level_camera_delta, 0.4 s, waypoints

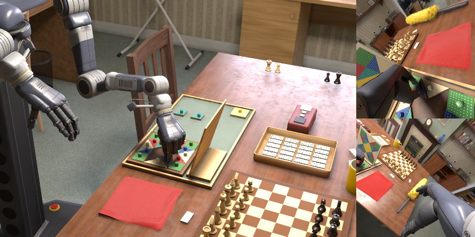R -294 662 1069, 0 100 0, 97 0 -25, 96, tips 15 -12 123, 21 106 124, 4 106 125, -13 107 122, -28 104 102. L -15 974 1410, 2 100 0, -47 1 88, 1, tips 15 -35 125, 16 -57 126, 6 -45 66, -10 -41 58, -22 -41 53. Base. Camera 1024, 1 51 86, 100 -2 0

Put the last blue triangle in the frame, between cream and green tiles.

R500500500 L500507496500500500499t501491497i501509497m500500500r500501500l500500500 B500500500
